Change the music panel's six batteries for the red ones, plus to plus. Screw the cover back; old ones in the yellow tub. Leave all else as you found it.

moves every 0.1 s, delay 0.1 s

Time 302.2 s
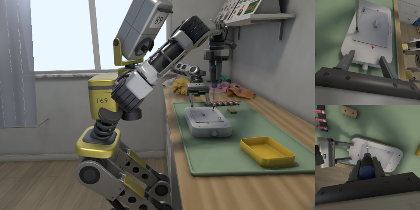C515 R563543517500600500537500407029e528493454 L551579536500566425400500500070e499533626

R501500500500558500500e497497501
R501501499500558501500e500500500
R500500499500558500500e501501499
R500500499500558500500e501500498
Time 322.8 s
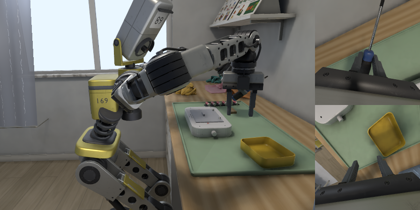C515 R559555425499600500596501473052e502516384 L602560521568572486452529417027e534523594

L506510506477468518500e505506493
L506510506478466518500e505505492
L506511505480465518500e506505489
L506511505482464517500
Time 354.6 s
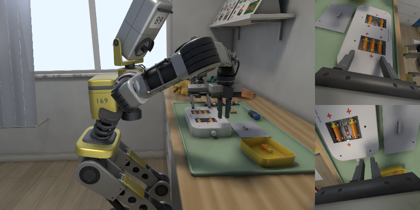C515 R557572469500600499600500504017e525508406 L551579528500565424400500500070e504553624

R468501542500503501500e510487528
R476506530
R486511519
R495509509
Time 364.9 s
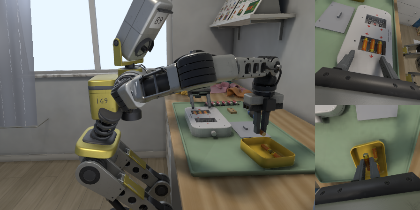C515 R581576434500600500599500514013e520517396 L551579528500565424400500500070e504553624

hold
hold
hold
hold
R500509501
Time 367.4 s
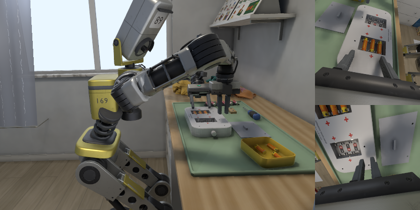C515 R561572483500600500600500505017e531507417 L551579528500565424400500500070e504553624

R479499560500503500500e511492547
R479500558500503501500e509494548
R482501553e506496546
R487507539501501500500e504500534
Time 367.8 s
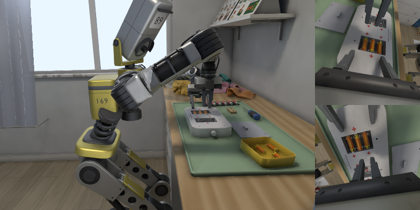C515 R551571508500600499600500500017e535503437 L551579528500565424400500500070e504553624

R492512524e503503521
R497509510
R500503503
hold
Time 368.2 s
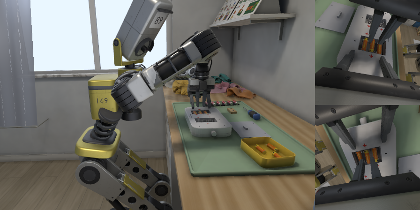C515 R548575517500600500600500500017e536503448 L551579528500565424400500500070e504553624

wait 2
R501509499
R500517499
R500519499500501501500
R500516500
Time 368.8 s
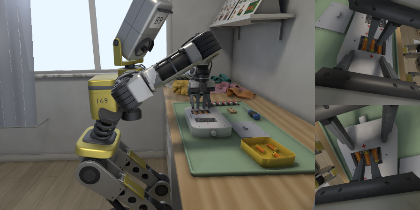C515 R548579517500600500600500500017e537506448 L551579528500565424400500500070e504553624

R501513500500500500500
R501511500
R501507500
R501505500500500500484
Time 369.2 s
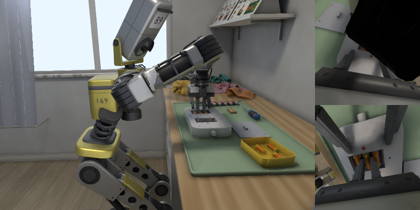C515 R548583517500600500600500499016e538508449 L550579528500565424400500500070e504553624

hold
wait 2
R501502500
R501497500
R501491500
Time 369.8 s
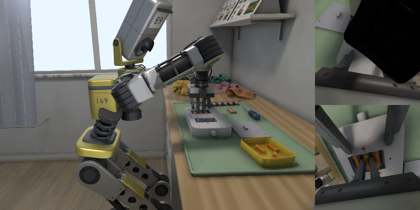C515 R548584517500600500600500499013e538508449 L551579528500565424400500500070e504553624

R502479497e494488496
R503472491
R510477471500499500500
R517488451500498501500e493498455
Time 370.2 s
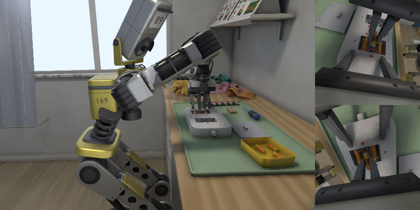C515 R549575514500600500600500500013e536504446 L551579528500565424400500500070e504552624

R521496439500498501500e490503448
R521499437499497500500e488507448
R522501435499497500500e486510450
R522501436499497500500e483511454
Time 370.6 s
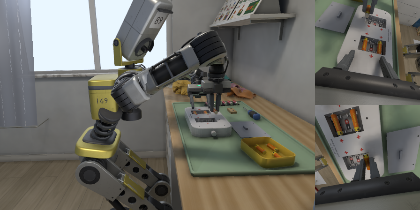C515 R558573488500600500600500503013e533505424 L551579528500565424400500500070e504553624

R521501436499497500500e481512458
R522500436499497500500e480512463
R522500436500497500500e481513467
R522501436500497500500e482513472
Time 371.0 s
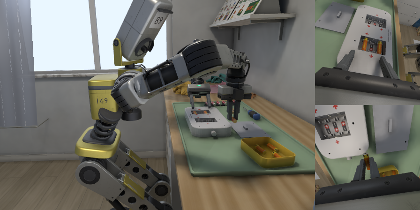C515 R569573460500600500600500508013e526510405 L551579528500565424400500500070e504553624

R522501436499497500500e484513477
R522500437499497500500e487512482
R521500438499497500500e490510487
R519502443e493509491
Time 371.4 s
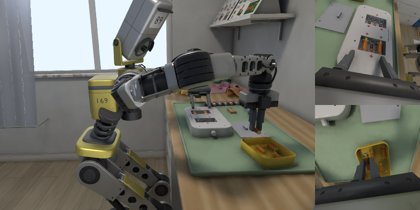C515 R579573433499600501599500512013e519516394 L551579528500565424400500500070e504553624

R514510460499498500500e497509494
R508517479e500508497
R504513493
hold
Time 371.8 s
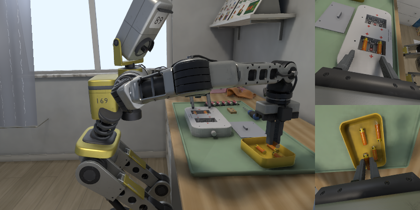C515 R584578418499600500599501514013e517521391 L551579528500565424400500500070e504553624

hold
hold
hold
R501509501
R501517501
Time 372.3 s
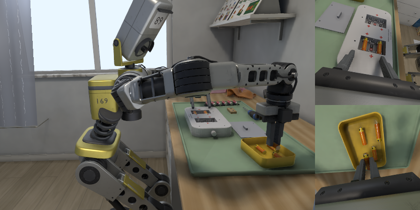C515 R584578418500600499599500514013e518521392 L551579528500565424400500500070e504553624

R501522501
R501522501
R501519500501501499500
R500514500501500500510
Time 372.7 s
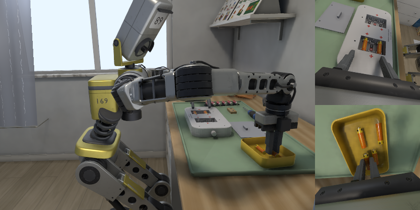C515 R584586418499600499599501515013e519524391 L551579528500565424400500500070e504553624

R500507500500500500503
R501500501
R501487500e499493501
R500473502e498487502
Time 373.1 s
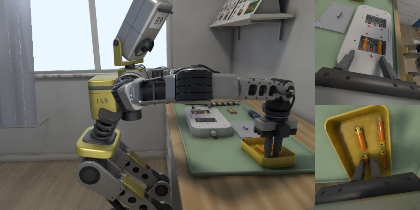C515 R584589418500600500599500514016e518525391 L551579528500565424400500500070e504553624

R497463509e497484503
R493461519500501500500e499484505
R486473537e500486506
R480489554500502500500e504489508
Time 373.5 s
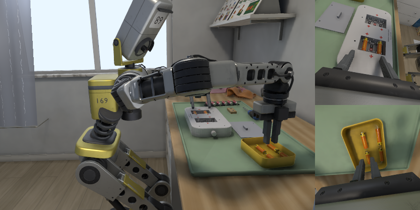C515 R583575422500600500599500513016e517519392 L551579528500565424400500500070e504553624

R478498561500503501500e508489512
R477500561500503501500e511487516
R477500561500503500500e514487520
R477499562501503500500e516487524
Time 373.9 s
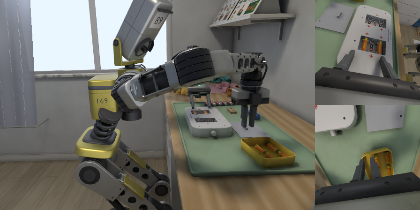C515 R572572446500600499600500510016e520514397 L551579528500565424400500500070e504553624

R477499561501503501500e517486529
R477499561501503501500e518486534
R477499561501503500500e518486538
R477499562501503500500e517487542
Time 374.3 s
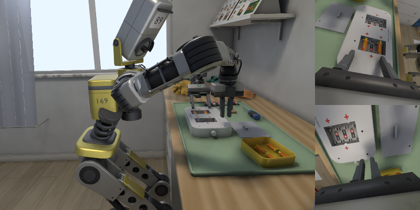C515 R561571472500600500600500505016e527507410 L551579528500565424400500500070e504553624

R476500561500503500500e515488547 L499509501502500500500
R477500561500502500500e512490550
R478499559501502501500e509492550
R480501554501502501500e506495548
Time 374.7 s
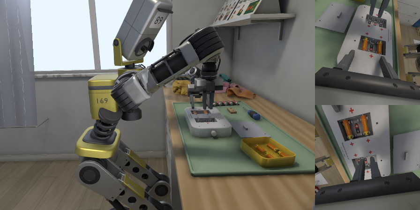C515 R550571499501600499600499501016e533502431 L551579528500565424400500500070e504553624

R485506540
R491511525
R497509511
hold
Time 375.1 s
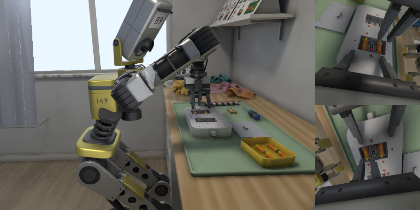C515 R542573516500600500600500500016e534501447 L551579528500565424400500500070e504553624

hold
hold
hold
R501509500
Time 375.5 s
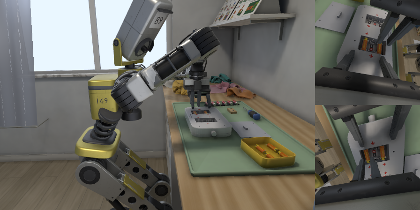C515 R542574517500600500600500500016e535502448 L551579528500565424400500500070e504553624

R501517500
R500519500
R500517500
R501514499
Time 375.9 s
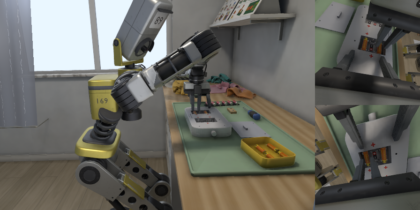C515 R542580517500600500600500500016e536504448 L551579528500565424400500500070e504553624

R501511500
hold
R501504500500500500484
R501501500
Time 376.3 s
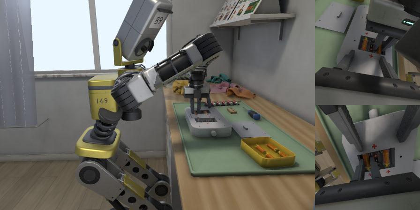C515 R542584517500600500600500500016e537506449 L551579528500565424400500500070e504553624

hold
hold
R502500500
R502495500e497494501
R502489499
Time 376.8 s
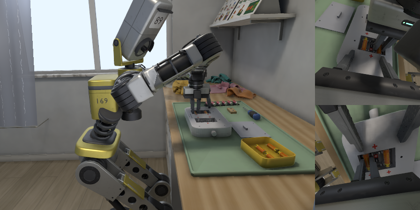C515 R541584517499600500600501500013e537506449 L551579528500565424400500500070e504553624

R502477497 L499509500
R504472491
R512478472500499500500
R519489451e492498454
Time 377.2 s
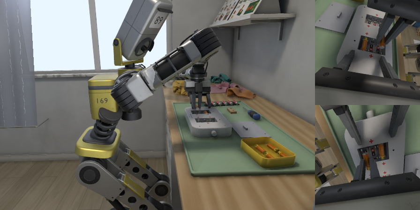C515 R543575514500600501600500500013e535502446 L551579528500565424400500500070e504553624

R523496439500498500500e489503446
R523499436499497500500e487508446
R524501436499496500500e485511449
R524501436499496500500e483513453
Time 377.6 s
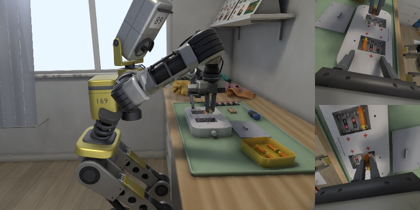C515 R554573488500600501600500504013e532504423 L551579528500565424400500500070e504553624

R524501436499496500500e481514458
R524501437499496500500e480514463
R525500437499497500500e480513468
R524500437499497500500
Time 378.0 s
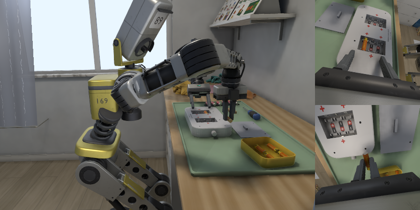C515 R565573461500600500600500510013e524510404 L551579528500565424400500500070e504553624

R524500438500497500500
R522502442500498500500
R515510460499498500500e493509490
R509517479e498506496
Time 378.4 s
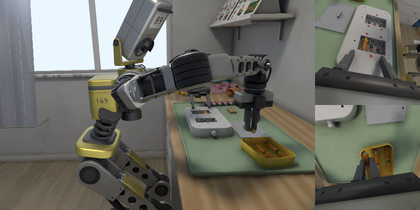C515 R575574435500600501599500513013e517517393 L551579528500565424400500500070e504553624

R505512493
hold
hold
hold
hold
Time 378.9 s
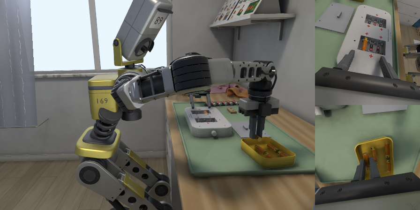C515 R576578432500600500599500514013e517518392 L551579528500565424400500500070e504553624

R500509501
R500518501
R501523501
R501522501
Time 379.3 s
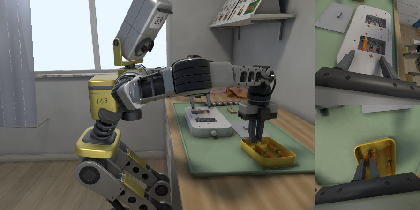C515 R576584432500600500599500514013e518521392 L551579528500565424400500500070e504553624

R500519500
R500514500500500500510
R501508500500499500504
R501500500
